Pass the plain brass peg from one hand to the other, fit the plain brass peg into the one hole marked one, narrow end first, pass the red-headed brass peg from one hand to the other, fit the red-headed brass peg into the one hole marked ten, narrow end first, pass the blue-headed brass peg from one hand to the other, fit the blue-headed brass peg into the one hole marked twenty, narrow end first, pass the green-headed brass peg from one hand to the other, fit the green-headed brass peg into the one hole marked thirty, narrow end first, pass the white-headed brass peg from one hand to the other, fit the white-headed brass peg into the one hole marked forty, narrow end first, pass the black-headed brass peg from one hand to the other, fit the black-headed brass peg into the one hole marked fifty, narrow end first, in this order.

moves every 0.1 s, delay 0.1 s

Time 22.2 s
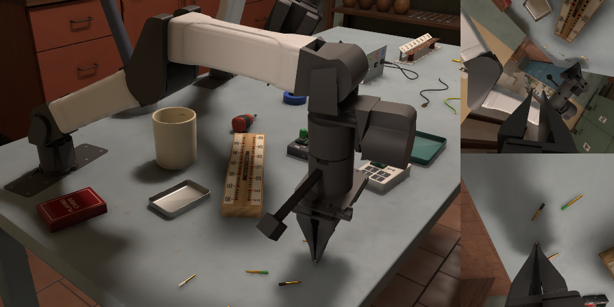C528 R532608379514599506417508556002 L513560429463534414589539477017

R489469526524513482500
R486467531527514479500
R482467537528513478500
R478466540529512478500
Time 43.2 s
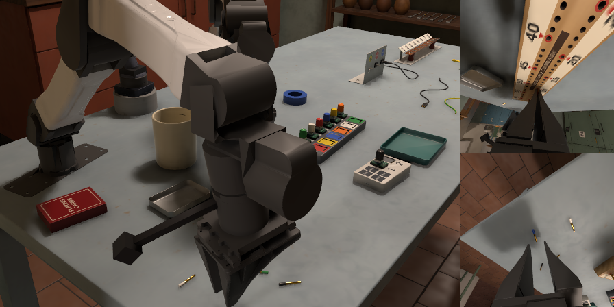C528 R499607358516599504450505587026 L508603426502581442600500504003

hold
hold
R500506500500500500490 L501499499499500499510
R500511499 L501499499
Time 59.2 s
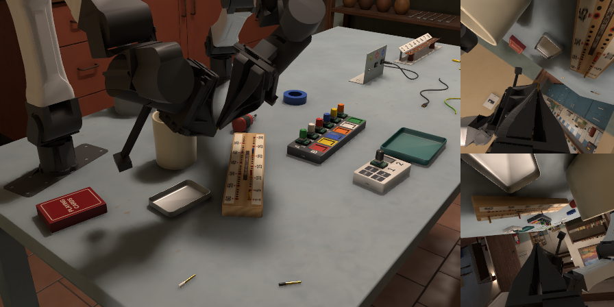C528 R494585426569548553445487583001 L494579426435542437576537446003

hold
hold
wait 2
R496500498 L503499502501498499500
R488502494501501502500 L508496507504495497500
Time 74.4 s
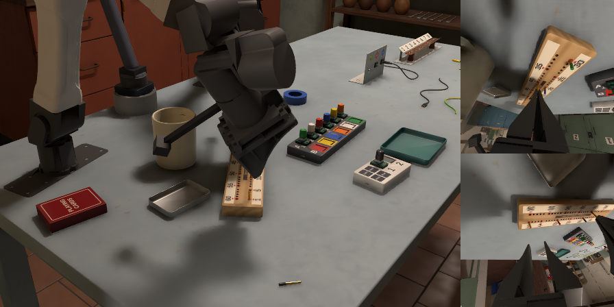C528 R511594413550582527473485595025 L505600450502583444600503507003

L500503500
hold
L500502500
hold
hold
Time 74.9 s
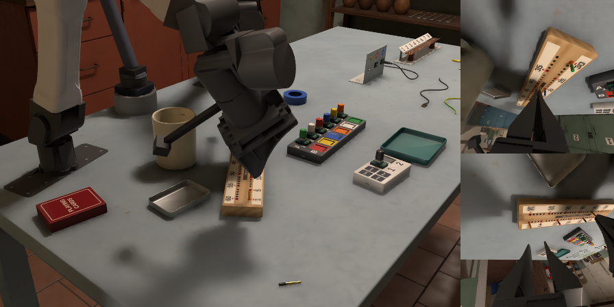C528 R511594413550582527473485595025 L505600450502583444600503507003

hold
R505500490498501502500 L501504500501500500500
R512499479496502504500 L501507499503500500500
R520497465493503506500 L500508499503500500500
R523497454492503508500 L501508500503500500500
R523501445490504511500 L500510505505500500500
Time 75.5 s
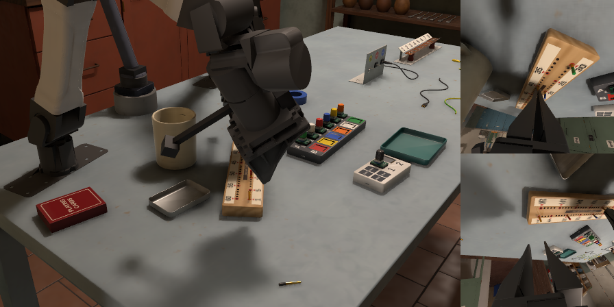C528 R515593406547586522476489596025 L505602450501584446600503507003

R520506441489504513500 L500512510507500500500
R515513440489504514500 L500515516509500500500
R509519443490504515500 L498518521511500500500
R501526455492503514500 L499518522
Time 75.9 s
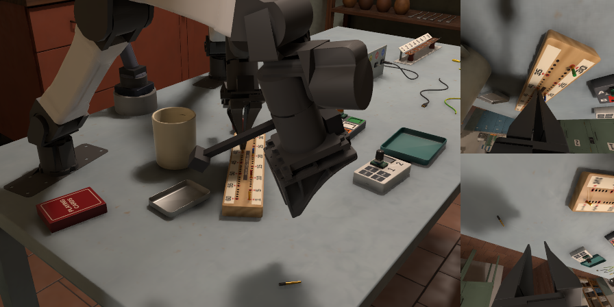C528 R523594386537592509481498598025 L505603450501586448600503507003

R494530469495502512500 L500518522511499500500
R492528484498501509500
R495523494 L500516520
R496514499 L500511513507500500500
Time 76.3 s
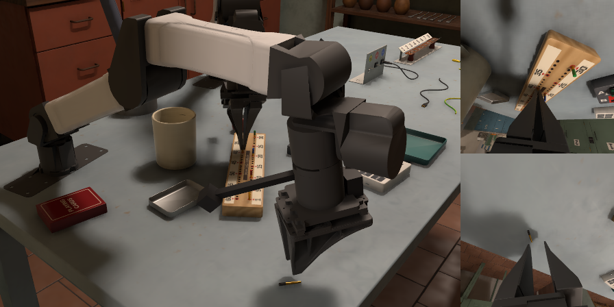C528 R524604370522597497485506599025 L505604450501586449600503507003

R497507501501500502500 L500505506503500500500
L500502502501500500500
L500500499499500499500
L500500499
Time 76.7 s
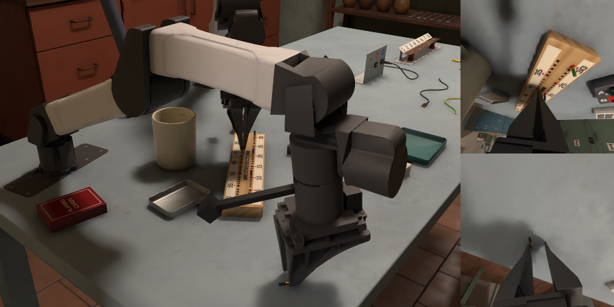C528 R523608370520598498485505599025 L505603450501585448600503507003

L501500499
hold
hold
R500505499500500500490 L501500499500500500510
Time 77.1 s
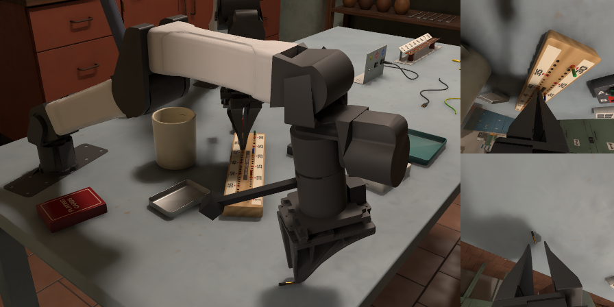C528 R523608370520598498485505599025 L505603450501585448600503507003

R499512499
R499513500
R500509499499500500500 L500499500
L500493500
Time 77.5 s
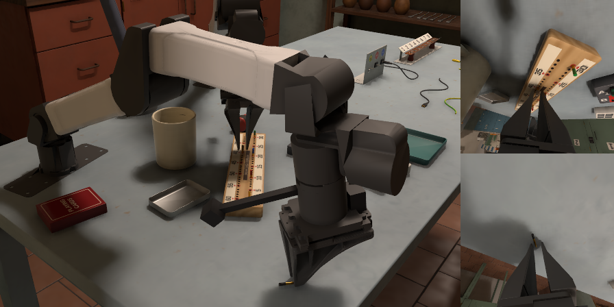C528 R523611370520598499485504599015 L505603449501585448600503507013

R500506499500500500485 L501486499500501498500
L504482495498506492500
L507481489496511485500
L508485484496516478500
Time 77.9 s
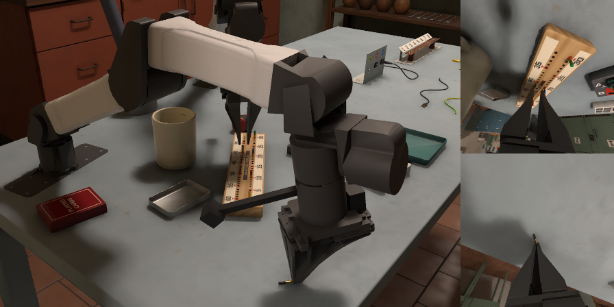C528 R523611369520598498485505599001 L505599449503585447600499505013

R500503500 L509489480495518474505
R500494501 L509491479496519473500
R501483505501502500500 L508490479496519472500
R501471517505505498500 L506488479497518471500
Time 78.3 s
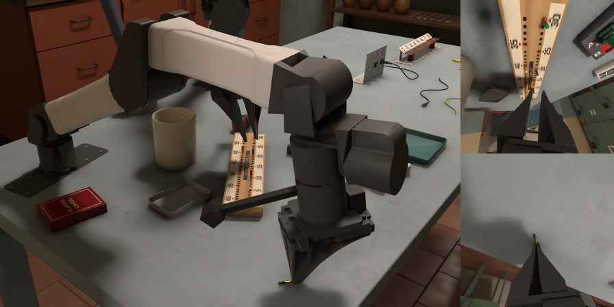C528 R523611370520598498485505599001 L509594442516578440594469484018

R501465531509508496500 L504486479497517470500
R500463544512510494500 L502484481499516469500
R500462551513512493500 L500482482500515469500
R497463555515512494500 L498480483501514468500
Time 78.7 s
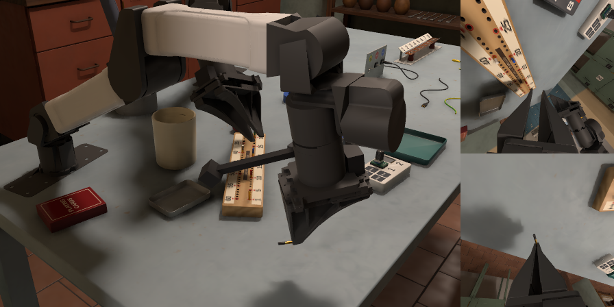C528 R524599379524597505494496600001 L510589435530567432569436467018

R496464556515512494500 L496478484501513468500
R493466555515512495500 L493476486502511468500
R491468553515512495500 L491475488503510468500
R490473547514510497500 L489476491504508469500
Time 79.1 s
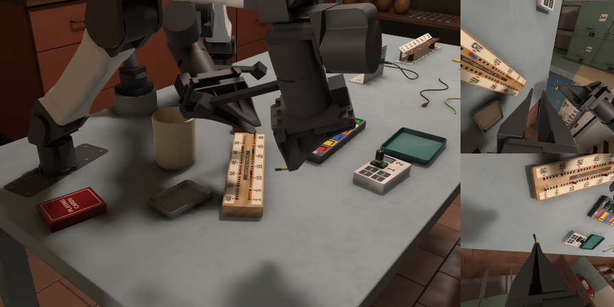C528 R522586401532593520509477597001 L509581429543553427531415457018

R491478539512508498500 L488477493504506471500
R493484529509505498500 L490481493503504476500
R494488520507504499500 L493485491503503480500
R495492513 L498492488503502487500
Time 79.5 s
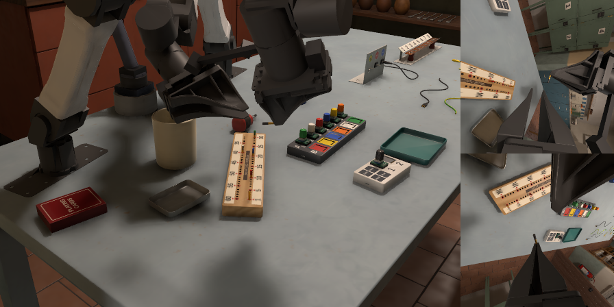C528 R518577416538588530518461590001 L505572426554538425494413452018

R496494509503502500500 L503497488
R497497506 L502499491500501498500
hold
hold
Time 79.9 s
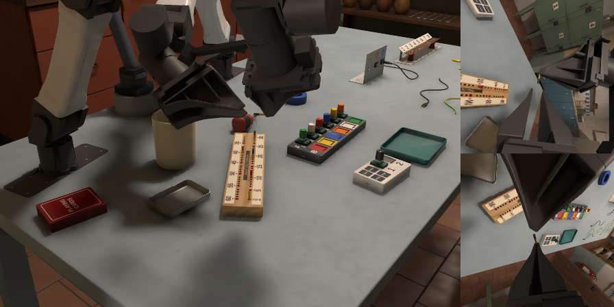C528 R517574420539586533520457588001 L505570422556534424484415450018

hold
L505502497500500500495
L510503495
L512502494
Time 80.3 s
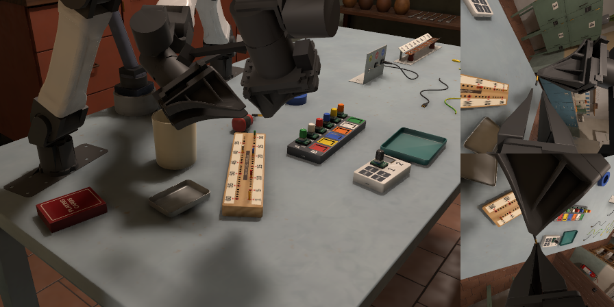C528 R517574420538586533521457588001 L506571421556533424483415450013

L511500495
L507500497
hold
hold
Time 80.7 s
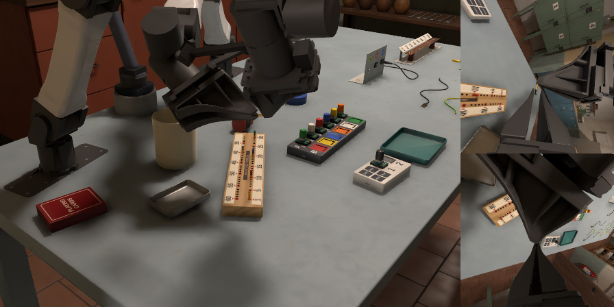C528 R517574420538586533521457588001 L509571420556533424483415450013

L500501499500501499487
hold
hold
hold
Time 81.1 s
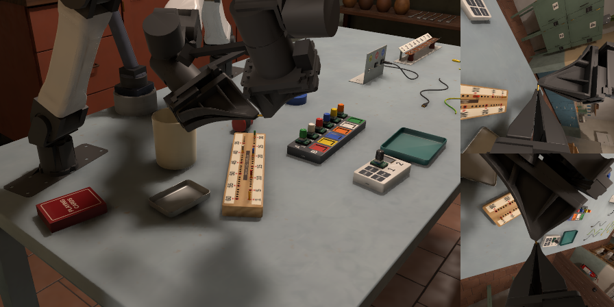C528 R517574420539586533521457588001 L510571420556533424482415450003

hold
hold
R501499501501500500514
hold
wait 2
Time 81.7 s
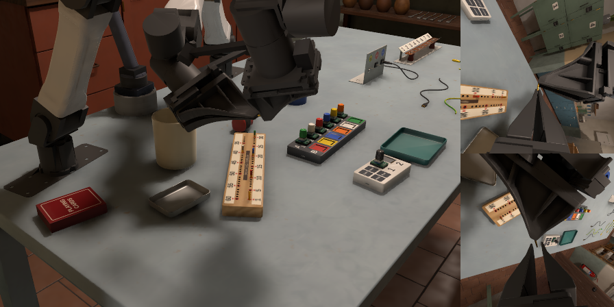C528 R517574420539586533521457588015 L510571420556533424482415450003

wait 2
R502495498500500498500 L497500500499500502500
R505488494499500496500 L492503502497500506500
R509477486498500493500 L494506505495499514500
R511465476497500489500 L497509507493498524500
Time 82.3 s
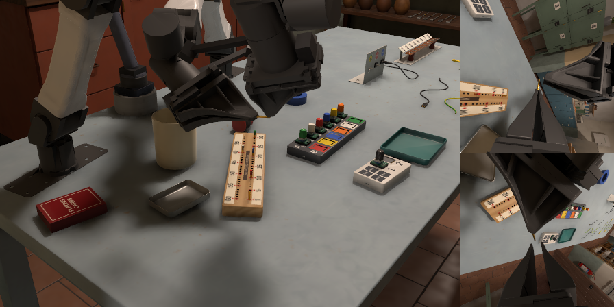C528 R518572419541585532520457588015 L509572420555534424485414451003

R505477476499498490510 L500510509491497532500
R492510485504496497500 L502511512490496537500
R482537497508495503500 L502511514491494539500
R477545508509496505500 L500513514493493540500
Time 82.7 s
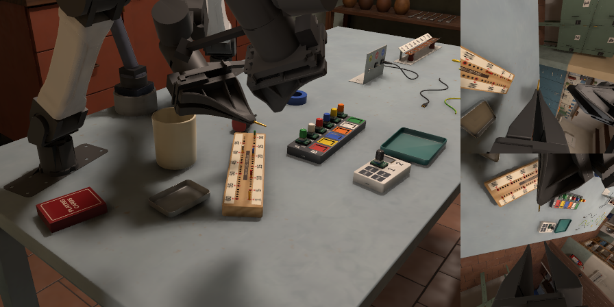C528 R518568411548581534513455588025 L509576424541545421526411462003

R478540512508497505500 L497514512494491540500
R481533513506498504500 L495516510496490540500
R486525510505498503500 L495518507498489540500
R490516507 L494519504499488540500
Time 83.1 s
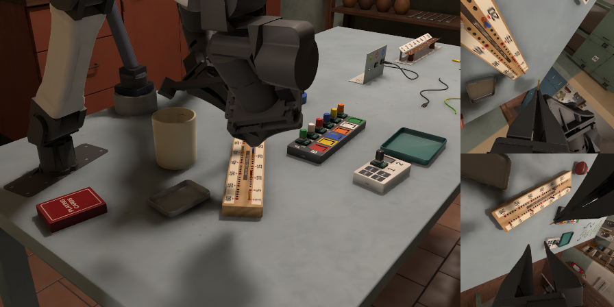C528 R510583415541580544513448584025 L507581428523557421571434474003

R495508504 L493518503500487539500
R498503502501500500500 L493519502501487537500
L493520503503488534500
L493520503503490529500
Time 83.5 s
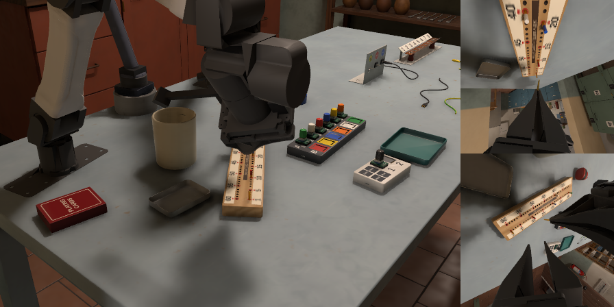C528 R508586416540580546513446583025 L505588429505564424597477487003

L495520503503492521500
L497520502502496511500
L499516502501498504500
L500509501
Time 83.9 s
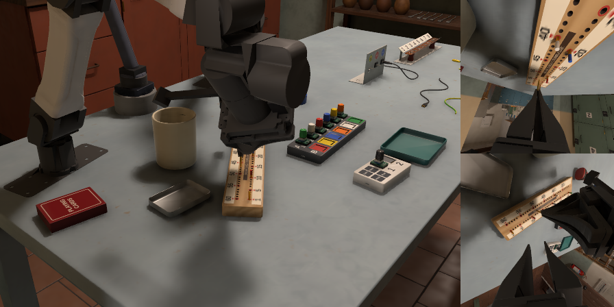C528 R508586416540580546513446583025 L503595430496567426600501495003

hold
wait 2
L499502500500500501500
L499503501
L499504501
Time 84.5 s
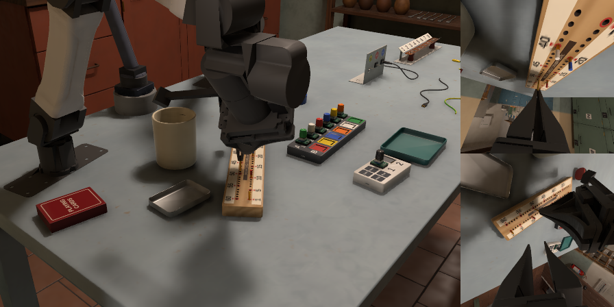C528 R508586416540580546513446583025 L503597430496567426600501496003

L500504500
L500503499
L499502500
L499503501500499501500
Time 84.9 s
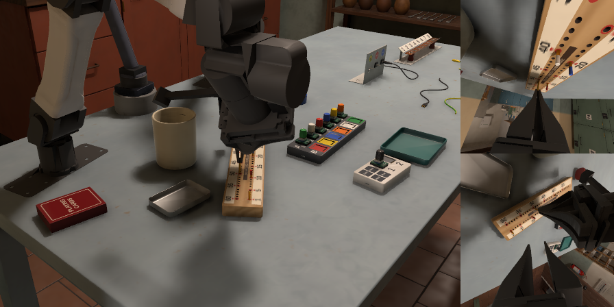C528 R508586416540580546513446583025 L503598430496567426600501496003

L500504501
hold
L499502501
L499502501
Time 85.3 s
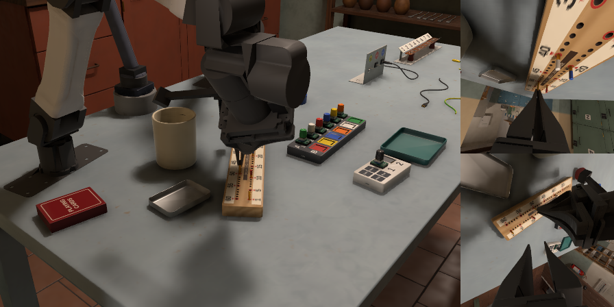C528 R508586416540580546513446583025 L503599430496567426600502497003

hold
hold
L500504501
L500506500
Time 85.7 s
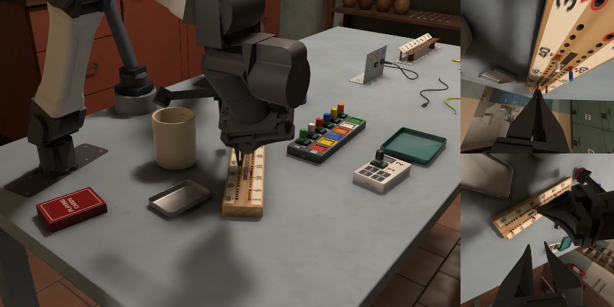C528 R508586416540580546513446583025 L503599430496567426600502497003

L499508500
L499510502502500501500
L499515508505500501500
L498521515509500501500
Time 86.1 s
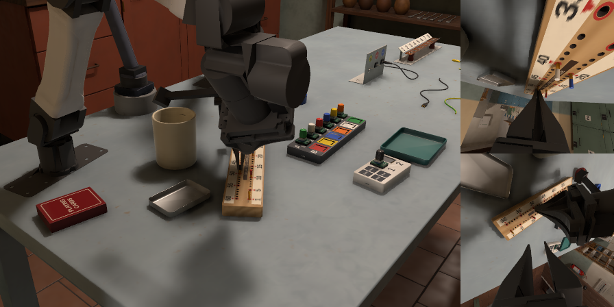C528 R508586416540580546513446583025 L503602430496567426600502497003

L499527523513500501500
L498533529517500501500
L498533530517500501500
L499533530517499501500
L498532529
L499530527515499501500
L500520518510500501500
L500510508505500500500
L499504502501500500500
L500499498499500500500
L500499498499500500500
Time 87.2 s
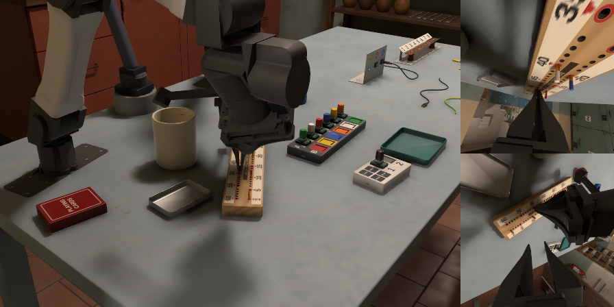C528 R508586416540580546513446583025 L503602430496567426600502496003

hold
hold
L499500499500500500510
hold
hold
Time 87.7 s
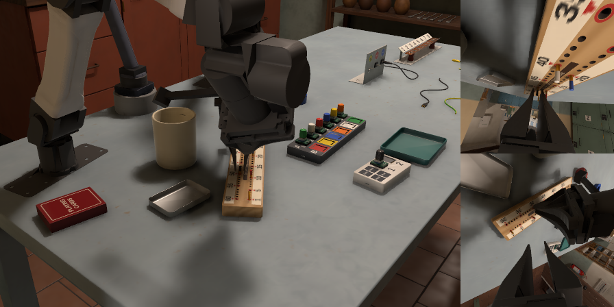C528 R508586416540580546513446583025 L503602430496567426600502496013

hold
L500501500
hold
R500501502499496499540 L500496500
R499503506497489496540 L501486501
R498505509494481493540 L503475507501499500500
R498508514491473491519 L507465517502497500500
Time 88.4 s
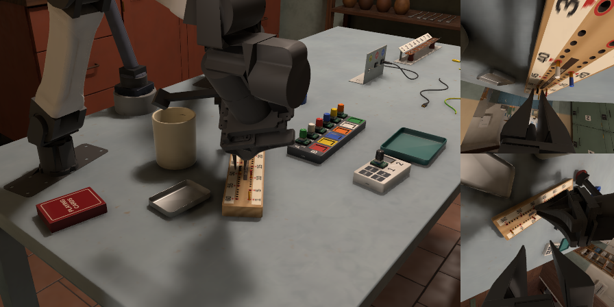C528 R508586417539580546507447584056 L503600430496567426600502496013

R499509517489467488500 L511462530503494500500
R499509519489463487500 L515462543503493500500
R499509520489461486500 L515467549504492500500
R500509520490461486500 L513474548504493501500
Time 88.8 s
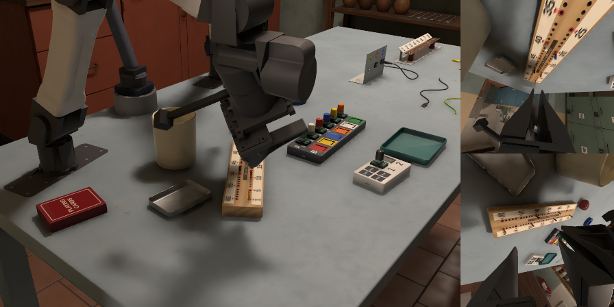C528 R508589423531581550466460585075 L507586440500569428600502502013

R500508520491461485500 L511480541503493501500
R501507521492461485500 L508484533502495500500
R501507522493461485500 L506488524502496500500
R502507522493461485500 L503492516
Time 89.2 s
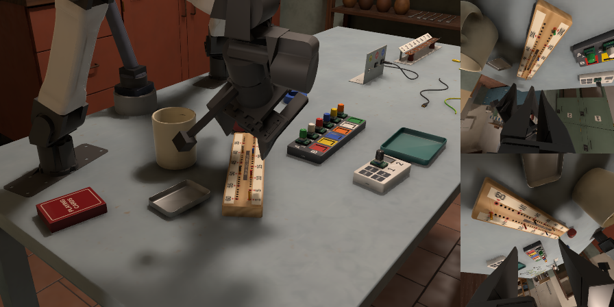C528 R508592431520582553422480560075 L511578455506572431599502511013

R501512520495465487500 L502496510501498500500
R501519516496471489500 L501498505
R500523512498480492500
R500522506499490496500
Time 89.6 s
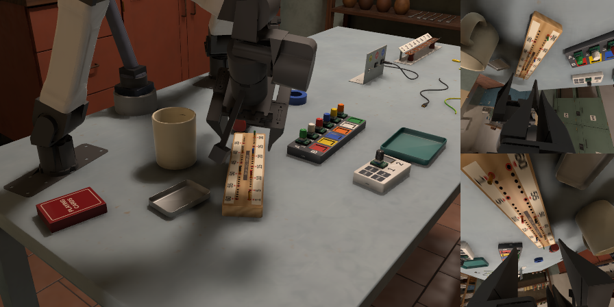C528 R509597439509583554402498519075 L512575460508573432599502513013

R500517502499496498500
R500510500
hold
hold
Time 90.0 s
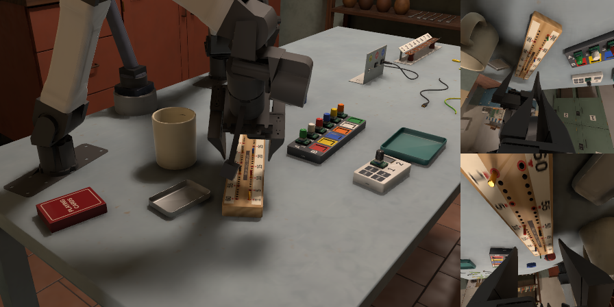C528 R509603440508584554401503510075 L512575460507573432599502513013

hold
R500509500
R500516500
R499519500
R499516500
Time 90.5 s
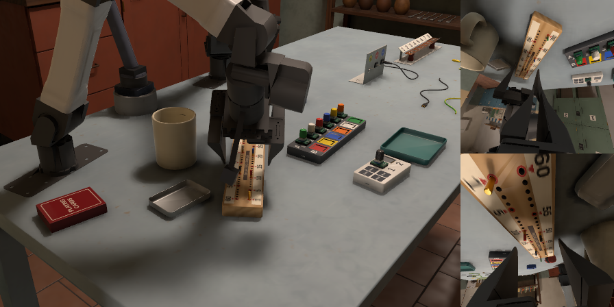C528 R509606440508584554401503510075 L512575460507573432599502513013

R499510500
R500505500500500500484
hold
hold
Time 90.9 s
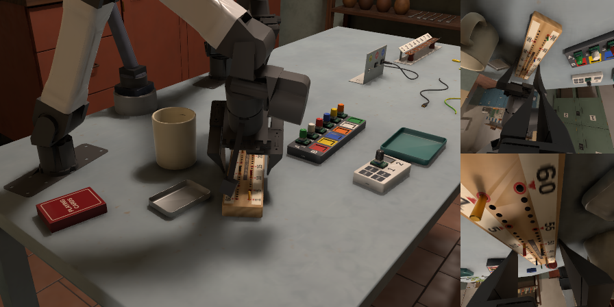C528 R509610440508584554401503511068 L512575460507573432599502513013

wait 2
R500501500500500501494
R500499500
R500490500
R501481497500502500500
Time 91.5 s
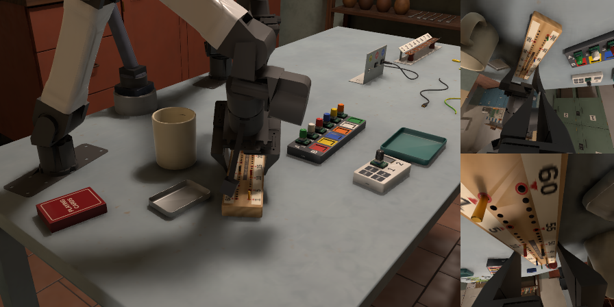C528 R509610440508584554401502510064 L512575460507573432599502513013

R502478487500509500500
R503481476500517499500
R502488465500524499500
R502493460501528499500
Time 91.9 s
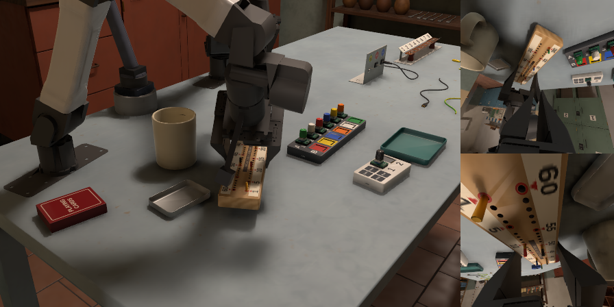C528 R509604436513584552402502521064 L512575460507573432599502513013

R502496458502530499500
R502499459502529499500
R503508467502522498500
R503517479501515498500
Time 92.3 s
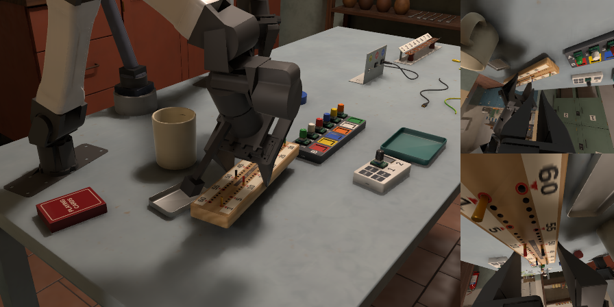C528 R510603420532584544416503555064 L512575460507573432599502513013

R501519490
R500515497501503499500
R501508501
R502503502502500499511
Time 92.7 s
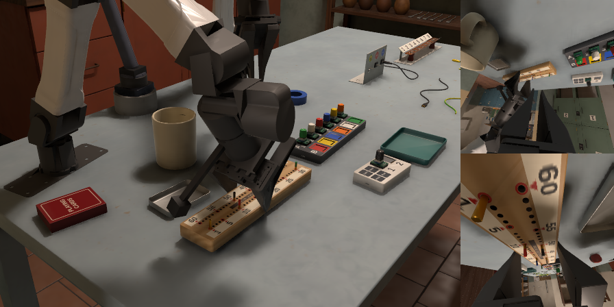C528 R510610413538584539424504565064 L512575460507573432599502513013

hold
hold
hold
hold
hold
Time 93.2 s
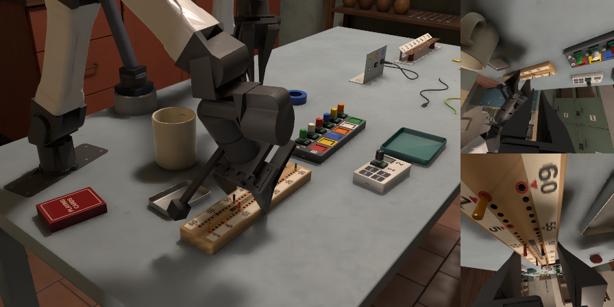C528 R510610414538583540424504565064 L512575460507573432599502513013

hold
hold
R503489501
R503477500501501499500
R502460499500505500500
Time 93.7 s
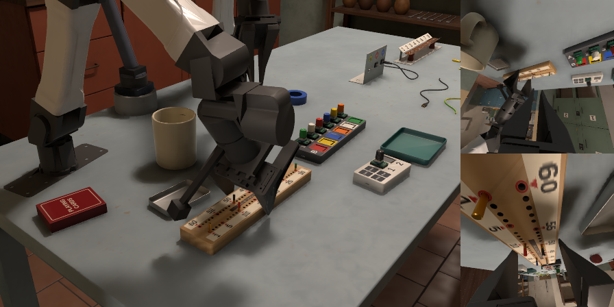C528 R510609414538583540424503565075 L512575460507573432599502513013

R499450497500510500500
R495457491499522500500
R492470487498533499500
R492481483499539497500
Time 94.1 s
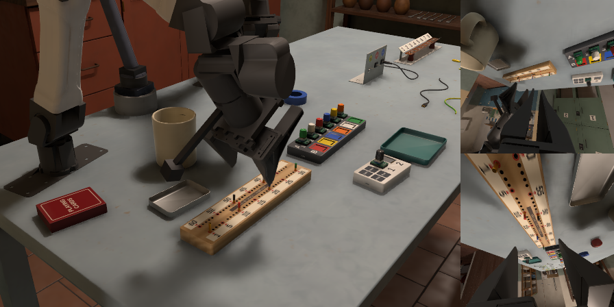C528 R510593412543584534434504575075 L512575460507573432599502513013

R494485483500541495500
R495487487502538493500
R496489490503533491500
R497491492503526491500
